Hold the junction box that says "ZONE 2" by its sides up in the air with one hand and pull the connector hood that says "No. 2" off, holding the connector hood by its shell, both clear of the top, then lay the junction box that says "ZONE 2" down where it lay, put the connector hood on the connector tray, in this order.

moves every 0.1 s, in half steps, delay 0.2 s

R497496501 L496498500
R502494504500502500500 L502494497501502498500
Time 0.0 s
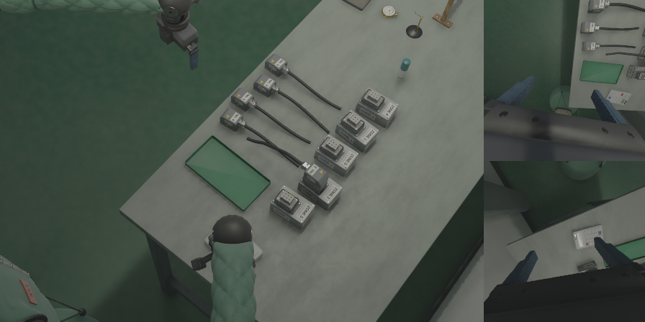C563 R505902377500600500434500575110e498810256 L469880518500600500566500425110e343842526

R510492511501506503500 L511488490499506497500
R521486523500514507500 L522482481499514494500
R533480533500520512500 L536474473501520491500
R544474542500526514500 L549466465500526488500
R553470551499530516500 L557460456500530488500e556492483
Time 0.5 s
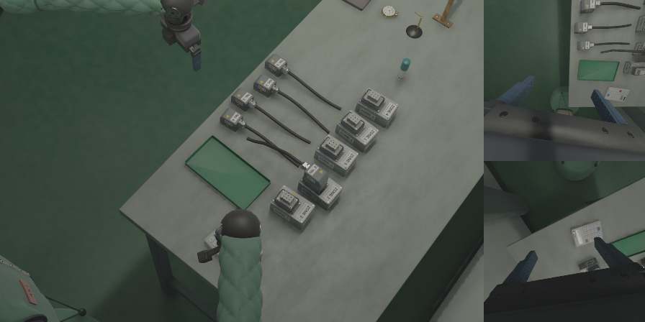C563 R509900381496600500440497580110e498810258 L473878515503600500561498421110e346842526

R554470553499530516500 L557460456501532487500e554492482
R554470553501530517500 L558456454500532486500e557496482
R554468553501532517500 L558458454500532486500e560500481
R555468554501532517500 L559456452500532486500e561500479
R554468556501532517500e538524567 L559456452500532486500e562502478
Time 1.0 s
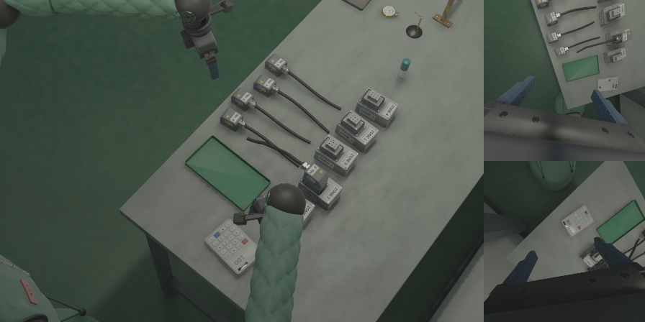C563 R526892397478598503469490594110e504807276 L492866502515599498531493405110e360838521

R554468556499532516474e544538561 L558458454500532486460e563504476
R557470556501532517500 L559458452500532486460e566506475
R554470556502530515500e537532564 L558456454500532486460e565504473
R553468555500530514500e539540565 L555456455500532486460e566504471
R554468556499532516500e532534573 L556456453500532486481e568508468
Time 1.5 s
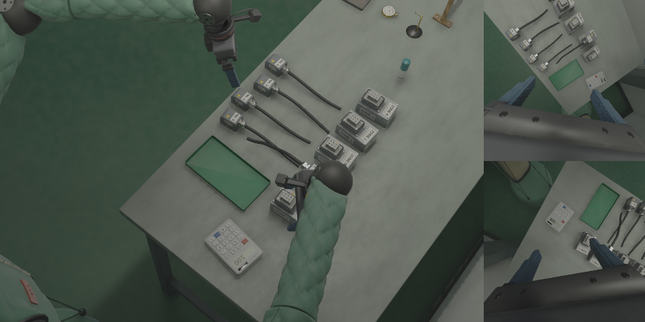C563 R541885411465593511497487599084e510811287 L508856490525596492503491400096e371837516

R556466557501532517500e525522580 L559458452500532486500e570508464
R558468558501532517500 L559458452500532486500e573508461
R554468556501532517500 L556458453500532486500e572508458
R556466557501532517500 L557456451500532486500
R556466557502532515500 L557454451501532484500
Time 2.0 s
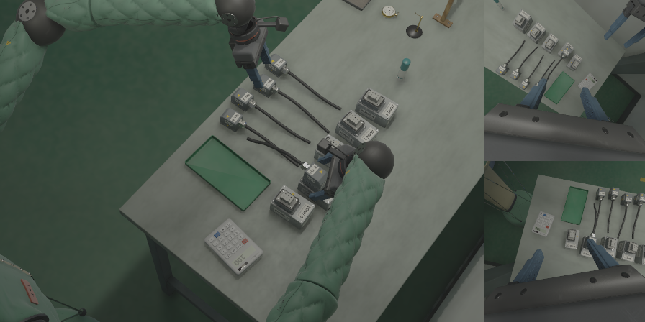C563 R557877427455587522529490595084e516817302 L525845478533593482471492405066e386836508

R556468557502532515500 L556456450501532484500
R553470555500530514500e522550588 L551458454501530487500e573504442
R547472549499528513500e534576576 L546464461500526488500e567500441
R537478538500522512500e534582562 L535470468499520490500
R525486523502514508500e527570551 L521478478500514493500
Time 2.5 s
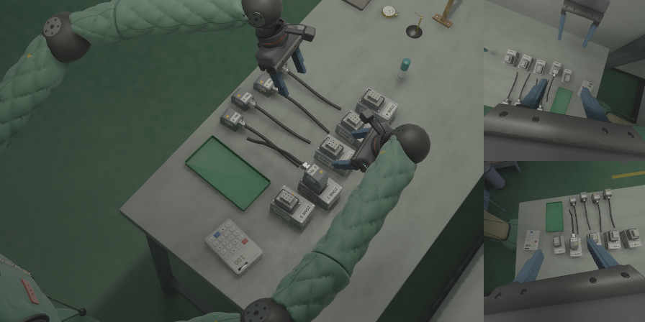C563 R574868442451579536556497583084e519823320 L541834465537588472443498418066e403836496

R510488514502508504500e517550540 L509486489
Re510532533 L498492496
hold
R496496500
R498498499 L497498501
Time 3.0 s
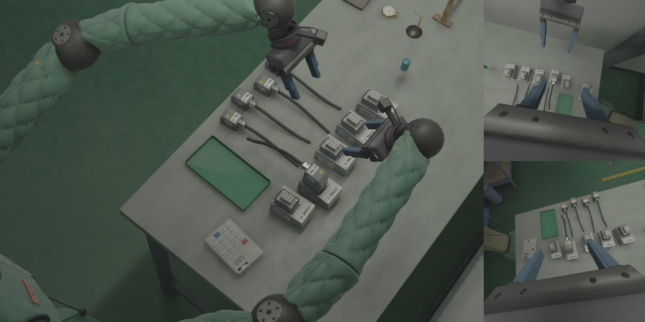C563 R579866447450576541564500577084e524834326 L546831461538587469436500423066e408834489

hold
hold
R494496498 L496496500
L493494500
hold
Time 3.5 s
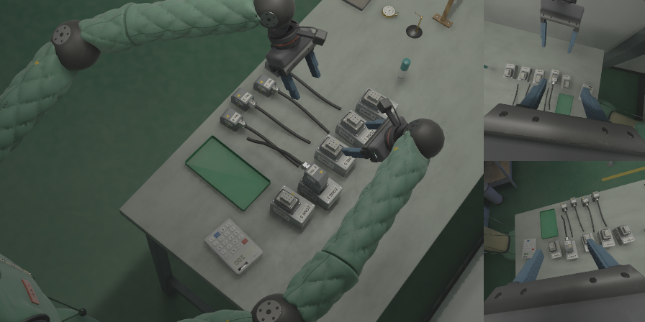C563 R579866447450576541564500577084e525834326 L546831461538587469436500423066e409834489

hold
hold
hold
R496502500 L496502500
R496510500e504530531 L496510500e521526485
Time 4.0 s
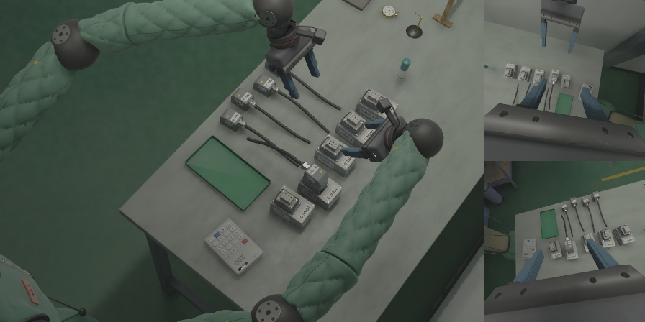C563 R579866447450576541564500577084e525834325 L546831461538587469436500423066e409834489

R496518500e503542533 L496518500e522536483
R496526500e503550533 L497528501e522544483
R496534500e504556531 L497536501e520548487
R496542500e505560529 L496542500e518554490
R496546500e505560529 L496544500e517556492
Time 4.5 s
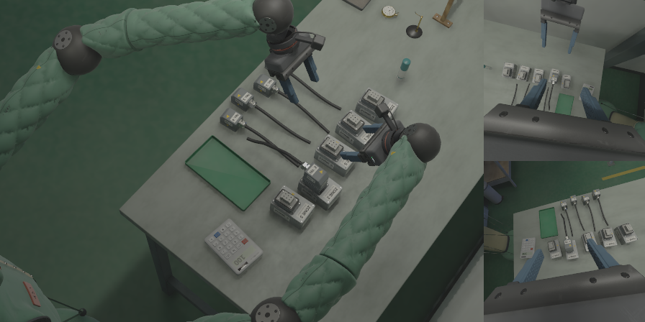C563 R579872447450576541564500577084e525839325 L546837461538587469436500423066e409839489

R496542500e505560529 L496544500e518554490
R496538500e504558531 L496540500e519552489
R496534500e504556531 L496536500e519550486
R496534500e504558531 L496536500e519550486
R497536501e504558531 L496536500e520552487
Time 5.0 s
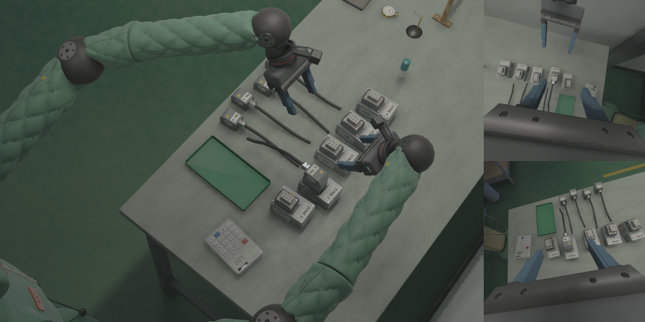C563 R579885447450576541564500577084e525850325 L546849461538587469436500423066e409851490

R497536501e504556531 L496536500e520550487
R496534500e502554530 L497534501e519548486
R496536500e503556528 L496536500e518550487
R496536500e503558528 L496538500e518552487
R498534499e503558528 L496536502e519550486
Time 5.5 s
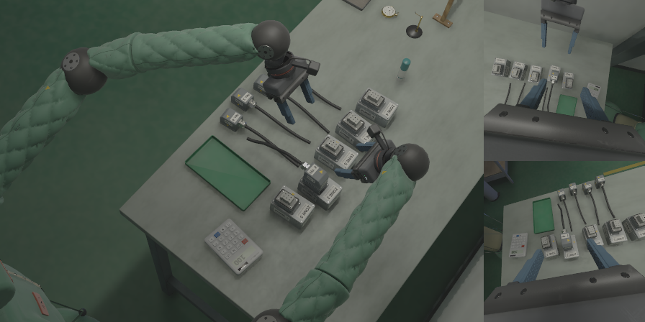C563 R579897447450576541564500577084e525863325 L546862461538587469436500423066e409865490

R498536499e503558528 L497538501e518552487
R496536500e503556528 L496536500e518550487
R496538500e504558527 L496536500e518550487
R496536500e504558527 L496534500e518550487
R496536500e504556527 L496536500e518550487
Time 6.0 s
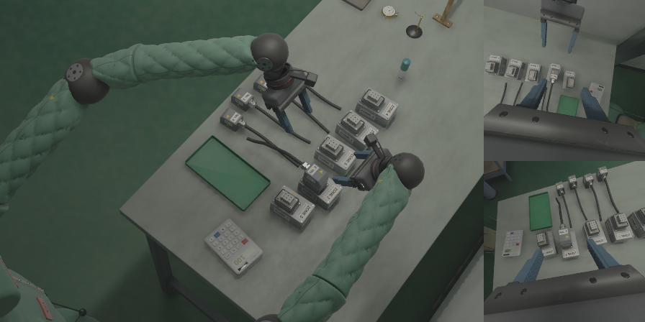C563 R579908447450576541564500577084e525875325 L546873461538587469436500423066e409876490

R496536500e503556528 L496538500e516552489
R497536501e503558528 L496538500e518552487
R497536501e504558527 L497538501e518552487
R496536500e503556525 L497536501e518550487
R497538498e503556525 L496536500e516552489
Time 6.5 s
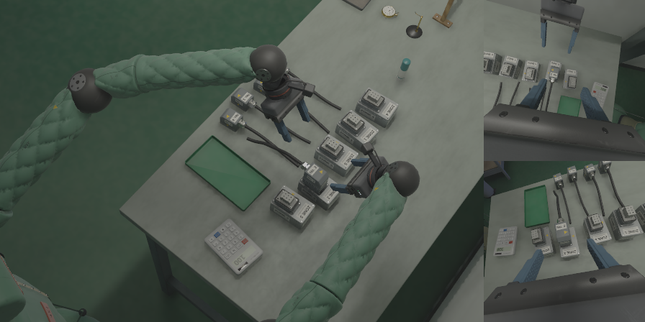C563 R579919447450576541564500577084e525886326 L546884461538587469436500423066e409887490

R496536500e503558525 L496536500e516552489
R496538500e504560527 L497540501e516552489
R497534501e503556525 L497536501e518550487
R498530499e502554527 L496528500e517546485
R496520500e502548527 L496520500e517538485
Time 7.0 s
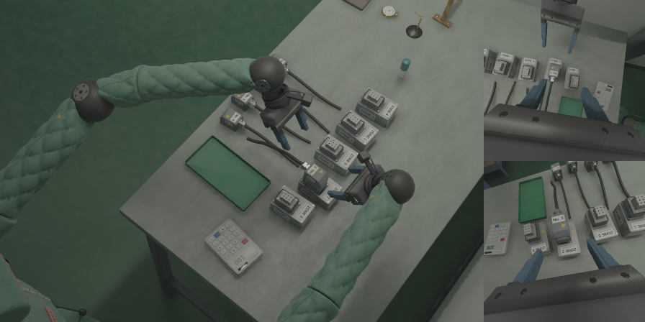C563 R579929447450576541564500577084e525895326 L546894461538587469436500423066e409896489

R496508500e503534525 L496510500e518526487
hold
hold
hold
hold
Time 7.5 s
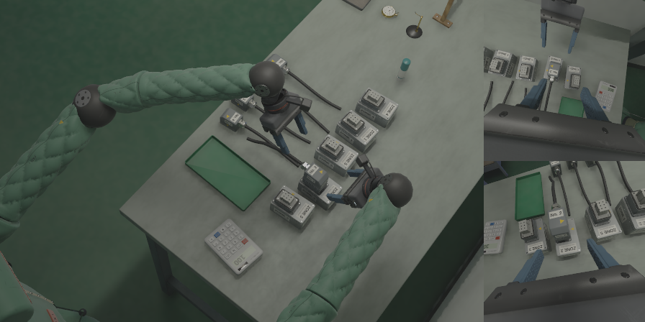C563 R579933447450576541564500577084e524901326 L546898461538587469436500423066e409902489

hold
R493508503
R490522505
R486542510500502500500
R482556517
